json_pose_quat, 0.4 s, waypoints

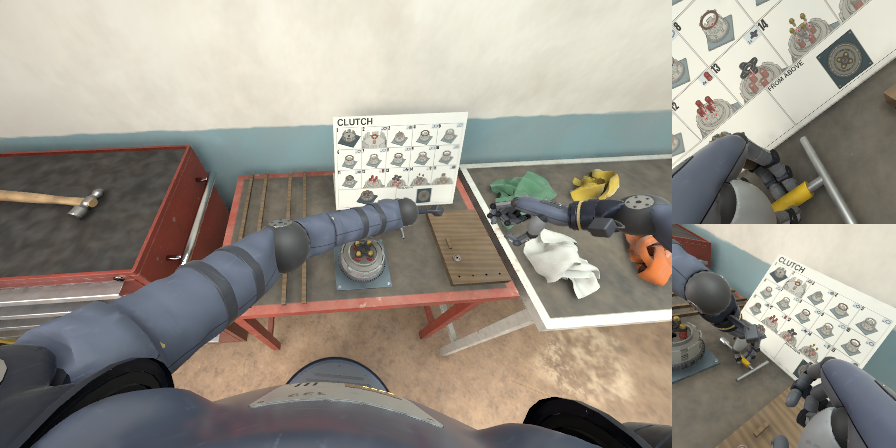R 486 -364 977, -8 36 -93, 82 55 14, 17, tips 17 25 106, 17 70 108, 6 43 74, -10 41 66, -21 39 60. L 605 -126 814, 0 0 -100, -99 -16 0, 11, tips 15 -34 124, 24 -59 125, 6 -60 125, -10 -40 62, -21 -40 56. Base. Camera 123 5 1475, 58 5 -82, 8 -100 0
{"right": {"position": [0.486, -0.364, 0.977], "rotation": [0.118, -0.452, -0.872, -0.144], "gripper": 0.017, "thumb": [0.017, 0.025, 0.106], "index": [0.017, 0.070, 0.108], "middle": [0.006, 0.043, 0.074], "ring": [-0.010, 0.041, 0.066], "little": [-0.021, 0.039, 0.060]}, "left": {"position": [0.605, -0.126, 0.814], "rotation": [0.000, -0.761, 0.649, 0.001], "gripper": 0.011, "thumb": [0.015, -0.034, 0.124], "index": [0.024, -0.059, 0.125], "middle": [0.006, -0.060, 0.125], "ring": [-0.010, -0.040, 0.062], "little": [-0.021, -0.040, 0.056]}, "base": [0.000, 0.000, 0.000]}

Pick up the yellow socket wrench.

{"right": {"position": [0.485, -0.365, 0.978], "gripper": 0.021, "thumb": [0.017, 0.020, 0.107], "index": [0.017, 0.074, 0.108], "middle": [0.006, 0.043, 0.073], "ring": [-0.010, 0.041, 0.065]}, "left": {"position": [0.605, -0.126, 0.816], "gripper": 0.000, "thumb": [0.017, -0.052, 0.117], "index": [0.022, -0.050, 0.122], "middle": [0.005, -0.051, 0.121], "ring": [-0.010, -0.040, 0.058], "little": [-0.021, -0.040, 0.053]}}
